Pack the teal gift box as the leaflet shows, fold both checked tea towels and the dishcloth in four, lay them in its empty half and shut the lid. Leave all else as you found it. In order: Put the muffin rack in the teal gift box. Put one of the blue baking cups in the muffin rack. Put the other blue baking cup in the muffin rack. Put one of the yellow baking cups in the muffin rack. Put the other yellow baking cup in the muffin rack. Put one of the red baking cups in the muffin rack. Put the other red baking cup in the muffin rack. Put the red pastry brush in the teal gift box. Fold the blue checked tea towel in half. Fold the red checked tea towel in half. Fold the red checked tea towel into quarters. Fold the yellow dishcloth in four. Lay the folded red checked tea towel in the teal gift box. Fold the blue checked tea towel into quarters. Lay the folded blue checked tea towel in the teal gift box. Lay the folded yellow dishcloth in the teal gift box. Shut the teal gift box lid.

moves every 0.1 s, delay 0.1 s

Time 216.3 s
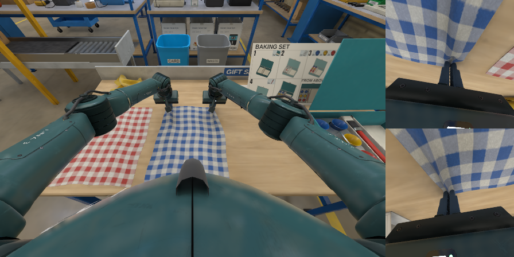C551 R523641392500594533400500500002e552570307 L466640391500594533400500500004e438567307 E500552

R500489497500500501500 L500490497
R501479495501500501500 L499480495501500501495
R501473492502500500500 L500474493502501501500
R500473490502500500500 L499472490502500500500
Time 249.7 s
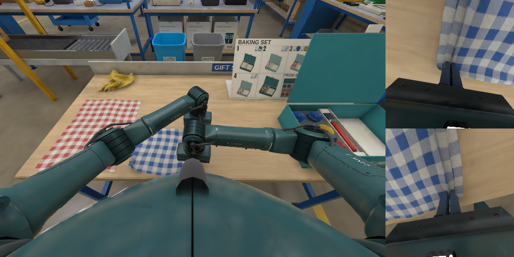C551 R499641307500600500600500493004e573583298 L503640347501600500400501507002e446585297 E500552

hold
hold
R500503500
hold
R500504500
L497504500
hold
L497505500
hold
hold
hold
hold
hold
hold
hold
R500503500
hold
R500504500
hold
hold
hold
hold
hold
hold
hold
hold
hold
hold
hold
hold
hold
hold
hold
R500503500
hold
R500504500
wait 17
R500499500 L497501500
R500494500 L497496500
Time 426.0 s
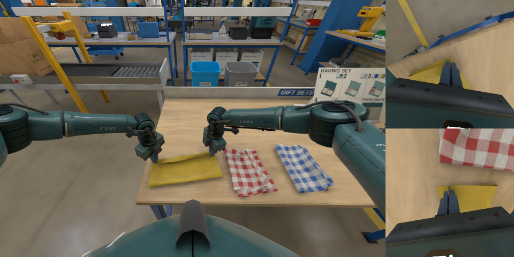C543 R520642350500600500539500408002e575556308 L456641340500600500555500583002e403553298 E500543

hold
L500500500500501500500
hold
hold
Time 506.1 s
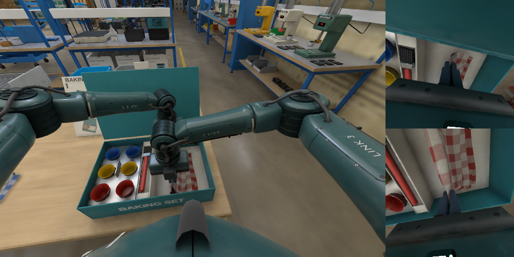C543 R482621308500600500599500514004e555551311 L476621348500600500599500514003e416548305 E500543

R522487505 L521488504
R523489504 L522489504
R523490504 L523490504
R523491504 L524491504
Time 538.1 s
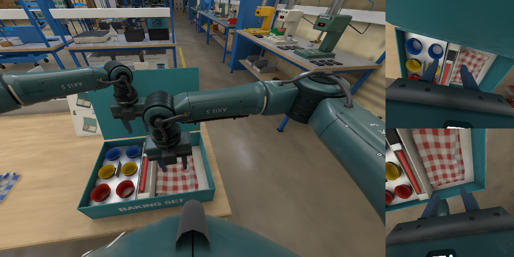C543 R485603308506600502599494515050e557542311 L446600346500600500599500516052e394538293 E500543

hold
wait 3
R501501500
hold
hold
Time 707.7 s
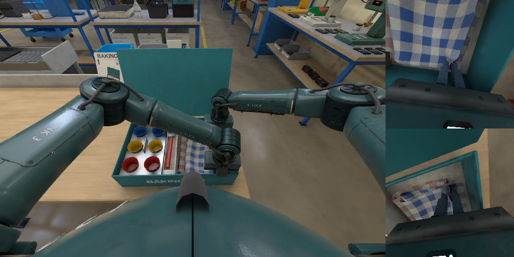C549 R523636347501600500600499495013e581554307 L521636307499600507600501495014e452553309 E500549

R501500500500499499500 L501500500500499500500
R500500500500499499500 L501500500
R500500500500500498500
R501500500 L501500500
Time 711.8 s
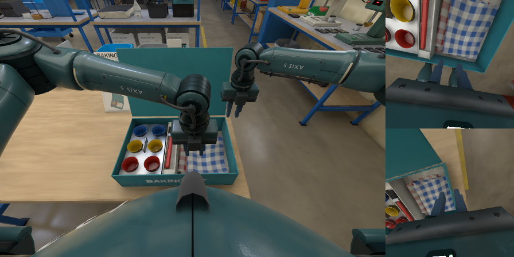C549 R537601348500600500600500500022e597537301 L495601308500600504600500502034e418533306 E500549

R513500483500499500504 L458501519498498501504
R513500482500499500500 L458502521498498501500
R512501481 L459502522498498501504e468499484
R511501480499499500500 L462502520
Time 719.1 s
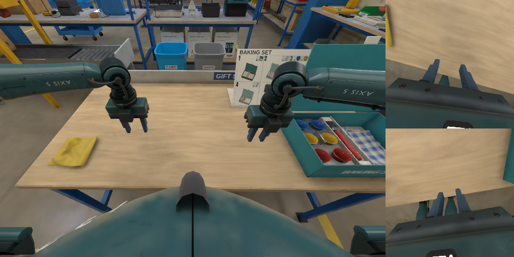C549 R550602321500600500600500504029e615536284 L447604332496600500600504508049e389536289 E500549

B498536500
B498535501
B498534501
B499533500
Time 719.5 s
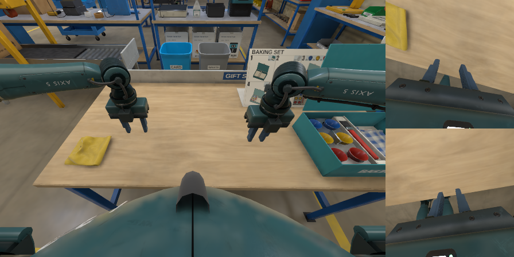C549 R550602321500600500600500504029e615536284 L447604332496600500600504508049e389536289 E500549

B499532500
B498532501
B498531501
B498530500
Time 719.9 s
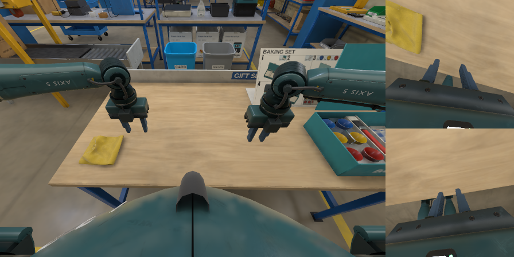C549 R550602321500600500600500504029e617536284 L447604332496600500600504508049e391536289 E500549

B499529500
B499527500
B499526501
B498525501
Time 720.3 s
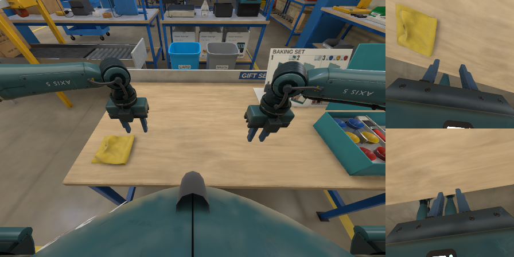C549 R550602321500600500600500504029e617536284 L447605332496600500600504508049e390536289 E500549

B498524500
B499523500
B499522500
B499520501
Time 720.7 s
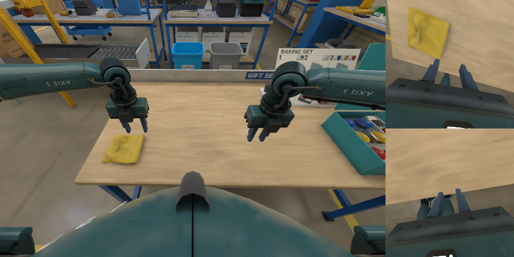C549 R550602321500600500600500504029e615536284 L447604332496600500600504508049e389536289 E500549

B499519501
B499518500
B499516500
B499515500
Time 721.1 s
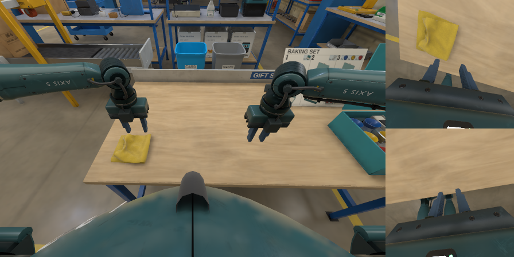C549 R550602321500600500600500504029e616536285 L447604332496600500600504508049e390536289 E500549

B499514500
B499512500
B500510500
B500509500
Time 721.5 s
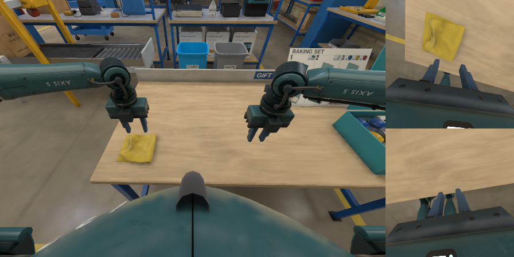C549 R550602321500600500600500504029e616536284 L447604332496600500600504508049e390536289 E500549

B500508500
B499507500
B499505500
B500503500
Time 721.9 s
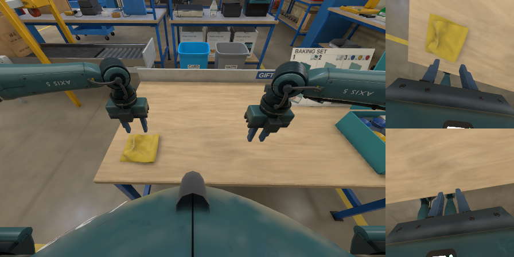C549 R550602321500600500600500504029e616536285 L447604332496600500600504508049e389536289 E500549

B500502500
hold
hold
hold
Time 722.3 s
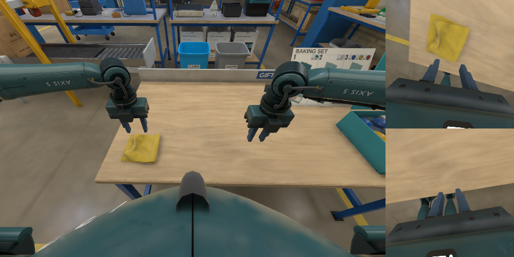C549 R550602321500600500600500504029e615536284 L447604332496600500600504508049e389536289 E500549

hold
L504508502500501500503
L508516504
L511523506500502501500
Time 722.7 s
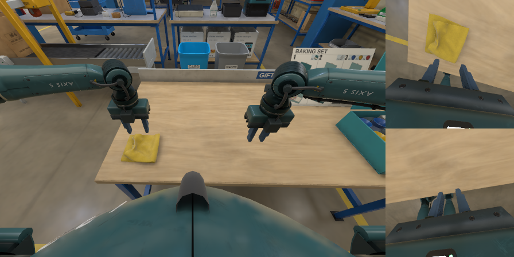C549 R550602321500600500600500504029e615536285 L448607332496600500600504507052e389537290 E500549

L513527507500503501500
L513528507500504501500
L511528506500503500500
L508527505500502500500
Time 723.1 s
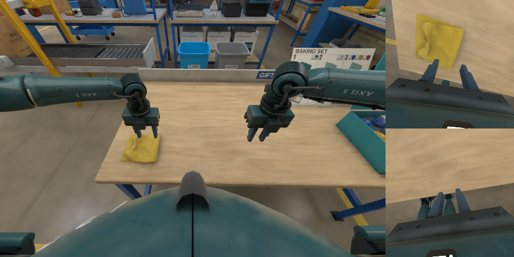C549 R550602321500600500600500504029e615536284 L454620336494600500600506502052e397543296 E500549

L506525504500502500503
L504524504
L503523503
L502520502
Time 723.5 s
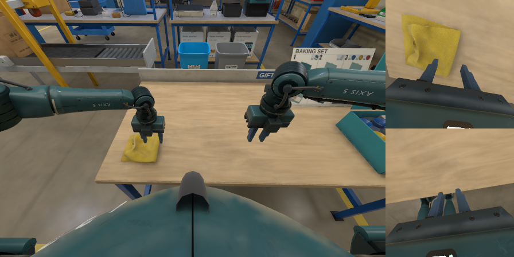C549 R550602321500600500600500504029e615536284 L456631337494600499600506500055e401549298 E500549

L501517501
L501515500
L500513500
L500510500
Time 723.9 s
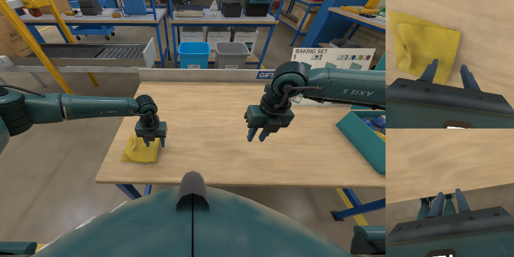C549 R550602321500600500600500504029e615536284 L456637337494600499600506500055e402552299 E500549

L500508500
L500506500
L500503500
L500501500
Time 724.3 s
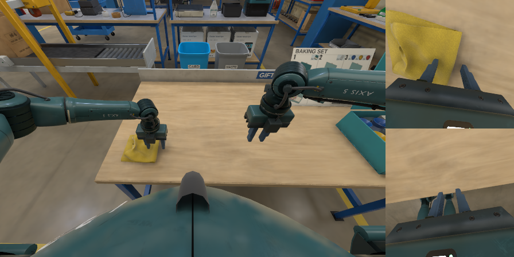C549 R550602321500600500600500504029e615536284 L456640338494600500600506500055e403554299 E500549

hold
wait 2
L500502500
L500503500
L500504500
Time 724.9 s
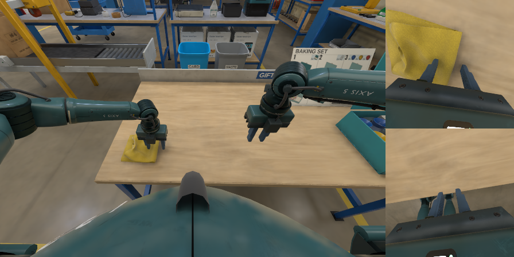C549 R550602321500600500600500504029e615536284 L456641337494600500600506500055e403554299 E500549

L500504500
L500504500
L499504500
L499504500
hold
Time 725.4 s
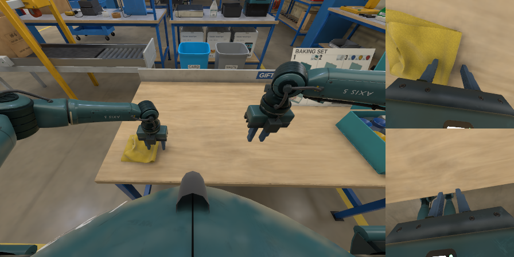C549 R550602321500600500600500504029e615536285 L456642338494600500600506500055e403555299 E500549

L499504500500500500500
L499504500500500500495
L498504500
L497503500500500501494
L497503500
L497504500500500500495
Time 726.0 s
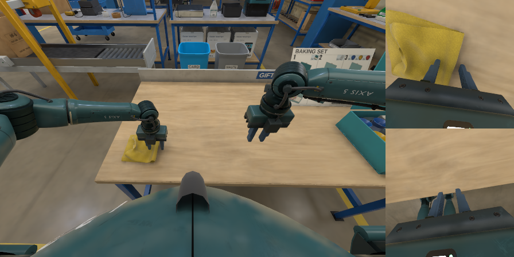C549 R550602321500600500600500504029e615536285 L456642338493600500600507500045e403555299 E500549

L496503500500500500500
L497503499500500501495
L496504499
L497503499499500501496
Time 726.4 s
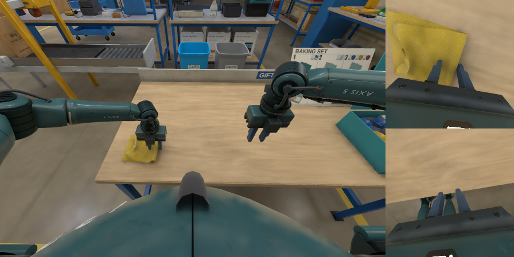C549 R550602321500600500600500504029e615536285 L455642338492600500600508500035e403555299 E500549

L496503499
L497504500500500500494
L496504500
L497504499500500500496
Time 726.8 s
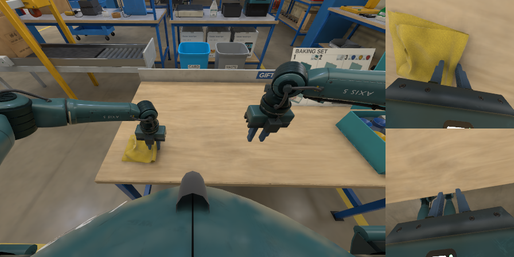C549 R550602321500600500600500504029e615536285 L454642338491600500600509500026e403555299 E500549

L496503499
L496504499499500501495
L496504500
L496503500500500500493
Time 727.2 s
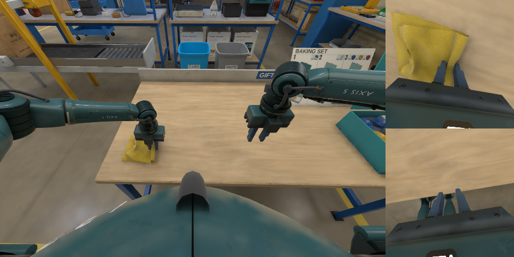C549 R550602321500600500600500504029e615536285 L453642338490600500600510500019e402554299 E500549

L495503499
L495504499500500500495
L496504499
L496504499499500500493
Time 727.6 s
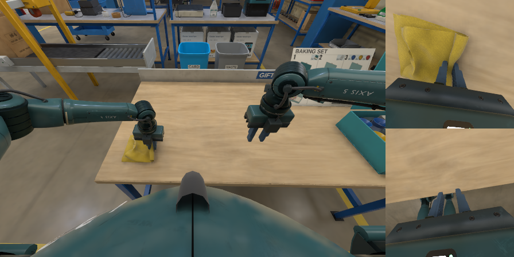C549 R550602321500600500600500504029e615536285 L451641338490600501600510500013e401554298 E500549

L496504499
L496504499500500500494
L497504499500500500494
L497504499499500500494
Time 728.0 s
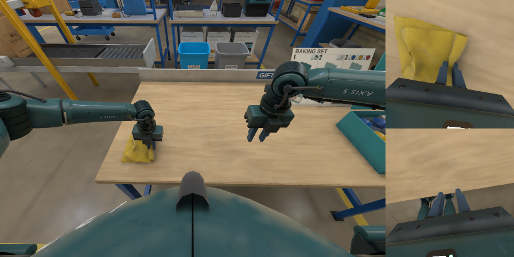C549 R550602321500600500600500504029e615536285 L451641338491600501600509500012e401554298 E500549

hold
hold
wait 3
L498499500
L497497499500499500500
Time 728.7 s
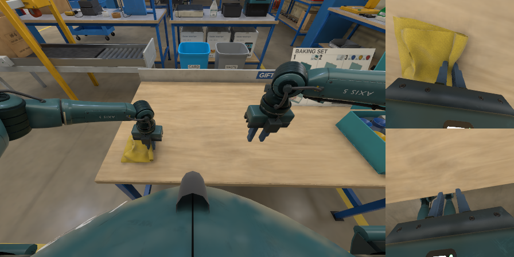C549 R550602321500600500600500504029e615536285 L450641338491600500600509499012e401554298 E500549

L496492499500499499500
L496486499
L495482500500500498500
L494480500500500497500
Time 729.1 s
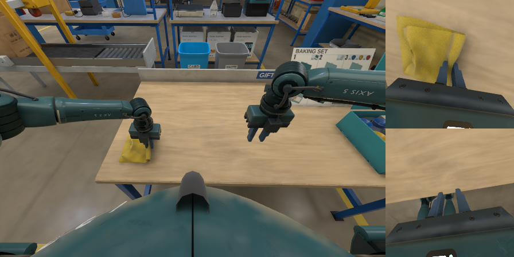C549 R550602321500600500600500504029e615536284 L449638337492600500600508500011e399552296 E500549

L492477500500500497500
L490474499500500497500
L490472499500499497500
L491472499499499497500
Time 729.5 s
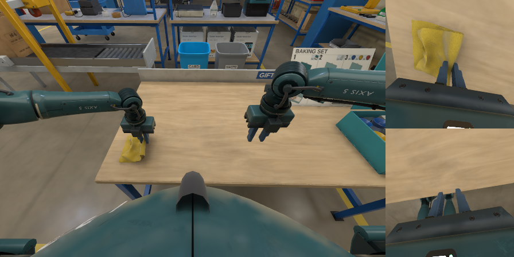C549 R550602321500600500600500504029e615536284 L445626337497600500600503501011e391546291 E500549

L495472500499500498500
L498471500500500499500
L502471499
L505470498
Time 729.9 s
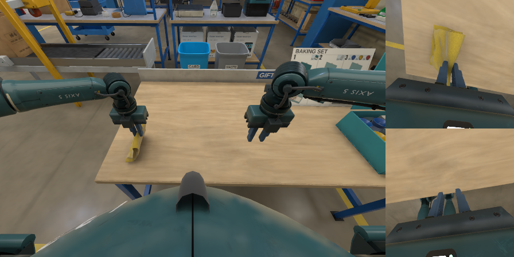C549 R550602321500600500600500504029e615536284 L443615337499600500600501501011e388543289 E500549

L508469498
L510470497e502485501
L512472497e506485504
L513474497e506487504
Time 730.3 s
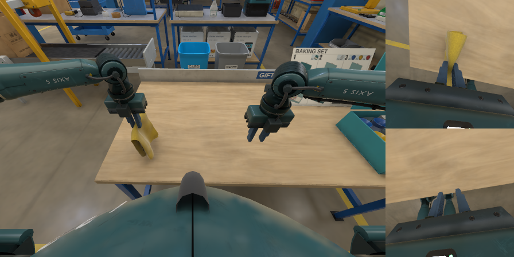C549 R550602321500600500600500504029e615536284 L447600336499600500600501502011e389535289 E500549

L518475496
L523476496
L529477496500499500500
L534478496
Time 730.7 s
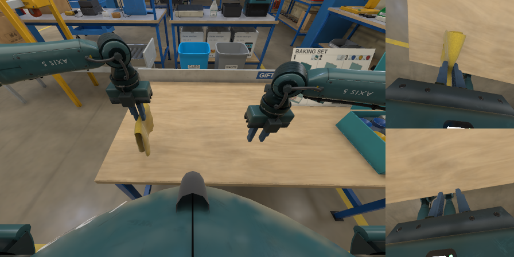C549 R550602321500600500600500504029e615536284 L454591335499600500600501502011e393532292 E500549

L537481496
L538484495
L537487495
L536489495499500499500e527490511
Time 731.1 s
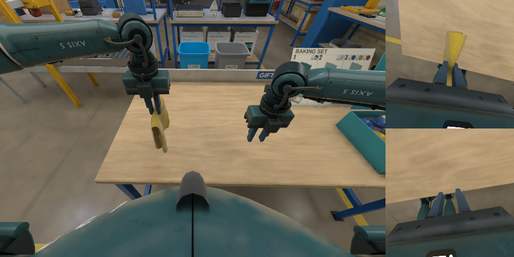C549 R550602321500600500600500504029e615536284 L470582333499600500600501503011e403527299 E500549

L535491495
L535493495
L535495494
L534496494
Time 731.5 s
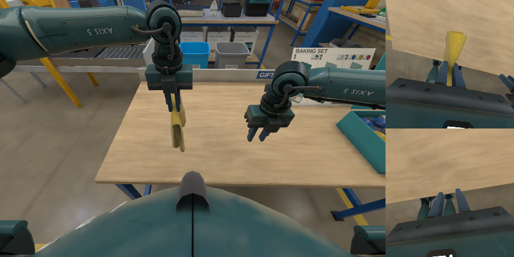C549 R550602321500600500600500504029e615536284 L485578331499600500600501503011e416523303 E500549

L527497496
L518499497
L509500498
hold
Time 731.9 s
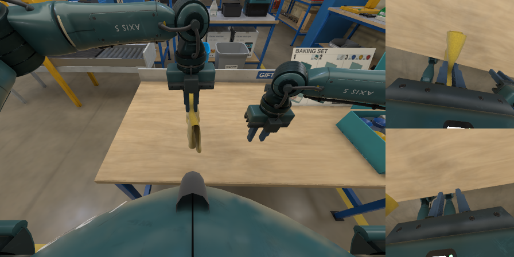C549 R550602321500600500600500504029e615536284 L497577329500600500600500503011e426523306 E500549

hold
hold
hold
hold
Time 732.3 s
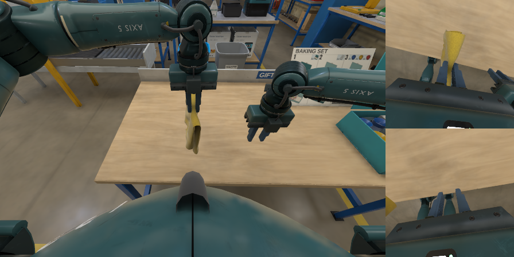C549 R550602321500600500600500504029e615536284 L498577329500600500600500503011e426523306 E500549

hold
hold
hold
hold
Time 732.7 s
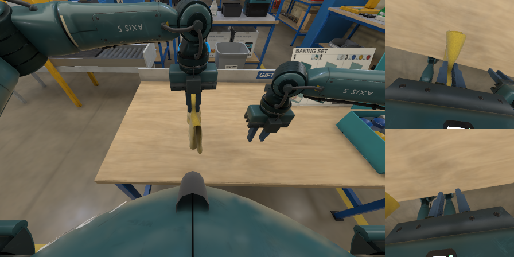C549 R550602321500600500600500504029e615536284 L498577329500600500600500503011e426523306 E500549

hold
hold
hold
hold
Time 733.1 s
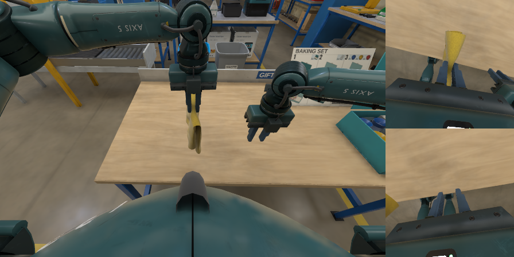C549 R550602321500600500600500504029e615536284 L498577329500600500600500503011e426523306 E500549

hold
hold
hold
hold
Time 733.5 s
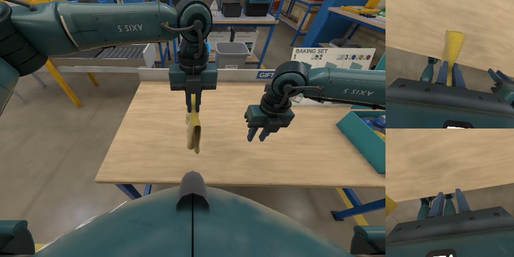C549 R550602321500600500600500504029e615536284 L498577329500600500600500503011e426523306 E500549

hold
hold
hold
hold
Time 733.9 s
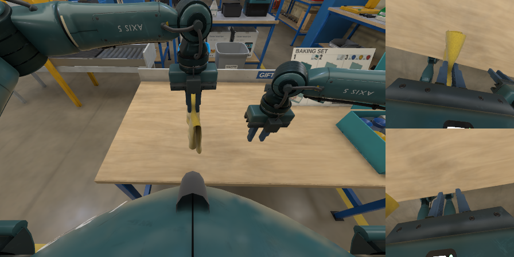C549 R550602321500600500600500504029e615536284 L498577329500600500600500503011e426523306 E500549

hold
hold
hold
hold
